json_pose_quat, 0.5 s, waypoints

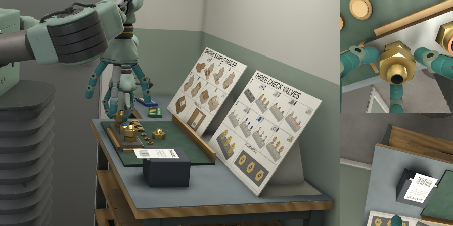R 403 -135 256, 0 0 -100, 0 100 0, 142, tips 0 -82 147, 71 41 147, -71 41 147. L 380 408 72, 0 0 -100, 40 -91 0, 49, tips 0 33 146, 28 -16 147, -28 -17 147. Base. Camera 502 -1451 572, 2 97 -25, 100 0 7
{"right": {"position": [0.403, -0.135, 0.256], "rotation": [0.002, -0.001, -1.000, 0.000], "gripper": 0.142, "thumb": [0.000, -0.082, 0.147], "index": [0.071, 0.041, 0.147], "middle": [-0.071, 0.041, 0.147]}, "left": {"position": [0.380, 0.408, 0.072], "rotation": [0.002, 0.978, 0.207, -0.001], "gripper": 0.049, "thumb": [0.000, 0.033, 0.146], "index": [0.028, -0.016, 0.147], "middle": [-0.028, -0.017, 0.147]}, "base": [0.000, 0.000, 0.000]}

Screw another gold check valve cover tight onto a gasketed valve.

{"right": {"rotation": [0.001, -0.001, -1.000, 0.000]}, "left": {"position": [0.380, 0.407, 0.072], "rotation": [-0.001, 0.629, 0.778, -0.001], "thumb": [0.000, 0.032, 0.146], "middle": [-0.028, -0.016, 0.147]}}
